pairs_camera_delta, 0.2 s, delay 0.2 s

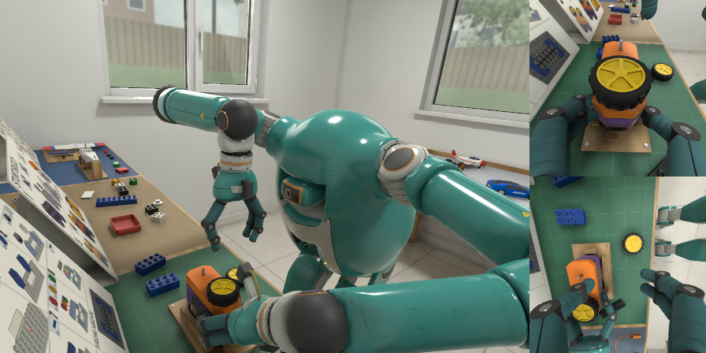R -62 122 608, -6 95 32, 78 -16 61, 63, tips 0 -41 146, 12 39 147, -12 40 147. L -69 243 529, -55 32 77, 78 -14 61, 45, tips 0 32 145, 12 -30 146, -12 -30 146. Base. Camera 1255, 6 -95 -31

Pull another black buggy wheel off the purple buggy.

R: position x=-7 y=+28 z=-85 rotation rx=-0.5 ry=-0.1 rz=+0.3 thumb thumb_x=+0 thumb_y=+0 thumb_z=+0 index index_x=+0 index_y=+1 index_z=+0 middle middle_x=+0 middle_y=+0 middle_z=+0 | L: position x=+0 y=+5 z=+0 rotation rx=-0.1 ry=+0.0 rz=-0.2 grip=-15 thumb thumb_x=+0 thumb_y=-33 thumb_z=-12 index index_x=+0 index_y=+25 index_z=-8 middle middle_x=+0 middle_y=+25 middle_z=-8 | base forward=+0 left=+0 turn_left=+0.0
